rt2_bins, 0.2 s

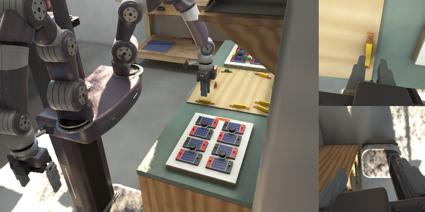R 101 -422 158, 0 1 -100, -99 -17 0, 94. L 366 330 74, 1 -1 -100, -6 -100 1, 24. Base. Camera 680 -792 782, -37 75 -56, 91 40 -7

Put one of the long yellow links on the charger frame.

0 128 128 128 128 128 128 0 127 131 124 128 129 138 190 128 128 128
